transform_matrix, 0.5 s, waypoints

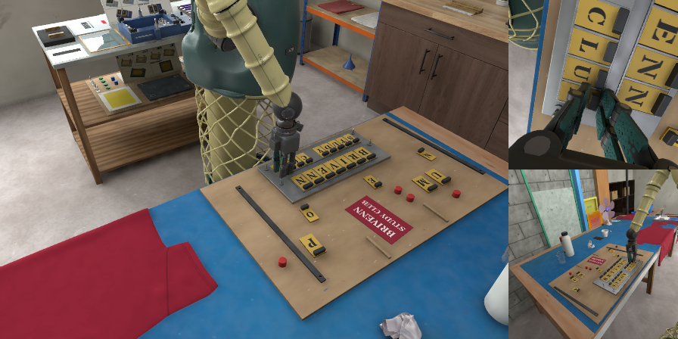R 491 -413 46, -1 0 -100, 96 -29 -1, 22. Base. Camera 1056 -1213 845, -50 58 -64, 76 65 0
matrix: 0.286 0.958 -0.006 0.491 0.958 -0.286 0.003 -0.413 0.001 -0.007 -1.000 0.046; gripper: 0.022
base: 0.000 0.000 0.000

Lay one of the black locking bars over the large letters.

matrix: 0.286 0.958 -0.006 0.493 0.958 -0.286 0.003 -0.418 0.001 -0.007 -1.000 0.063
